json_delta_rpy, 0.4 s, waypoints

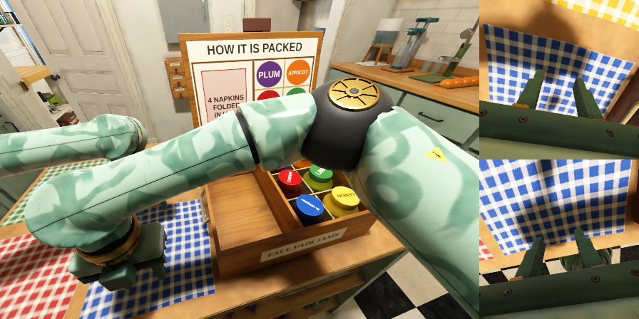R 330 174 63, 0 0 -100, 26 -96 0, 45. L 490 223 54, 0 0 -100, 28 -96 0, 44. Base. Head 0 38. Camera 200 0 436, 79 0 -62, 0 -100 0

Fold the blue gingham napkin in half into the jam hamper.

{"right": {"position": {"x": -1.9, "y": 6.1, "z": -50.4}, "rotation": {"roll": 0.2, "pitch": -0.6, "yaw": 0.6}}, "left": {"position": {"x": 1.6, "y": -0.2, "z": -39.7}, "rotation": {"roll": 0.3, "pitch": -0.2, "yaw": -0.3}}, "base": {"forward": 0.0, "left": 0.2, "turn_left": 0.0}, "head": {"pan": 0.2, "tilt": -0.1}}
